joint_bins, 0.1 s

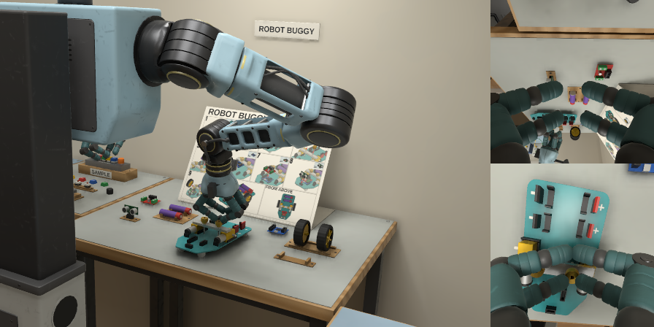R joints 58 50 -96 123 -139 73 -14, 371 -143 59, 23 2 -97, 9 -100 0, 0, tips 19 -6 109, 19 7 108, -19 11 109, -19 -11 109. L joints 77 70 -98 103 -76 59 24, 439 258 131, 0 -41 -91, 100 0 0, 16, tips 19 16 109, 19 -16 109, -19 -16 109, -19 16 109. Torso joints 780. Base. Camera -739 -737 534, 87 42 -25, 45 -89 4

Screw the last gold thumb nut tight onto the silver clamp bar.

122 122 136 124 130 143 166 0 128 128 128 128 128 128 128 128 128 128 128 128 128 128 128 128 128 128 128 38 128 128 128 128 128 128 128 128 128 128 128 128 128 128 128 128
